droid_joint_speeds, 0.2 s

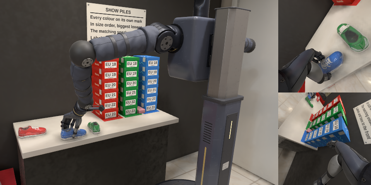R joints 42 84 -39 120 91 -55 -41, 473 -334 323, 32 -19 -93, 41 91 -5, 96, tips 15 -25 116, 21 118 116, 4 120 117, -12 120 113, -28 115 94. L joints 22 81 -74 100 -2 -31 78, 396 501 24, 1 27 -96, -100 3 0, 43, tips 16 -17 124, 21 -75 125, 4 -75 125, -13 -71 122, -27 -72 109. Torso joints 654. Base. Camera -664 855 508, 78 -57 -23, -58 -81 4

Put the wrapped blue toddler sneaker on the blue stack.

[0.00, 0.00, 0.00, 0.00, 0.00, 0.00, 0.00, 0.00, 0.000, 0.000, 0.000, 0.000, 0.000, 0.000, 0.000, 0.000, 0.000, 0.000, 0.000, 0.000, 0.000, 0.000, 0.000, 0.00, 0.00, 0.00, 0.00, 0.00, 0.00, 0.00, 0.71, 0.000, 0.000, 0.000, 0.000, 0.000, 0.000, 0.000, 0.000, 0.000, 0.000, 0.000, 0.000, 0.000, 0.000, 0.000, 0.000, 0.000, 0.000, 0.00]
